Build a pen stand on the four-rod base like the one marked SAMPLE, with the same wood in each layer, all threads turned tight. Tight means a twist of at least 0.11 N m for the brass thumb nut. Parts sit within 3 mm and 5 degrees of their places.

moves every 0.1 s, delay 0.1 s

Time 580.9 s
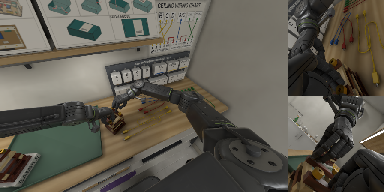C544 R457610334452580464437440451000t517537567i514541605m505537562r491533556l482532550e552580325 L453607315500600500450500413011t512474604i520451605m506452605r492466555l482467550e386536253 E475544

Lt504475489m500513493l501500498
Lt505472487i497514494m501515492r500500498
Lt505473488i496513494m498515492r500500498l500500498
Lt504475489i496512495m498514493r500500498l500500498
Lt505474488i496512495r500500498
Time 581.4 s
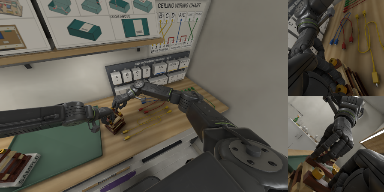C544 R457610334452580464436440451000t517537567i514541605m505537562r491533556l482532550e552580325 L453608315501600500450500414008t512473604i521452605m504452605r492466552l483467547e386536253 E475544

Lt506469484i497516493m500516491r500500498l500500498
Lt507466482i497518492m500518490r500500498
Li498519491r500499498l500499498
hold
R500515499 L501500501500502500500t506466481i493511494m499519489
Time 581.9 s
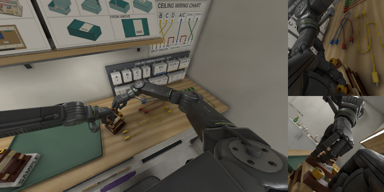C544 R457610334452580464436440451000t517537567i514541605m505537562r491533556l482532550e552580325 L453608315500600500450500414006t512472604i524456604m505452605r492466549l482466544e386536253 E475544

L501500501500510501500t506469484i494510495m499517490r499499499l500499499
L500500501499519501500t507466482i494513494m499519489
L500500501499525500500i495514493
L500500501500528500500i496516492r500499499
L500500502500530499500
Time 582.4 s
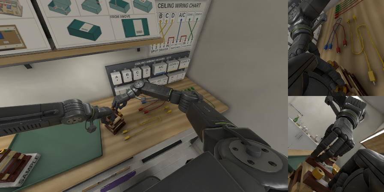C544 R457610334452580464436440451000t517537567i514541605m505537562r491533556l482532550e552580325 L453608315500600499436499423008t513472604i519452605m505452606r491465547l482465543e387534253 E475544

L500500501501529499500
L500500501500521499500t502466482i500519491m499517490e497516501
Ri505477486
L500500500500505500500
Lt498467482m499515490
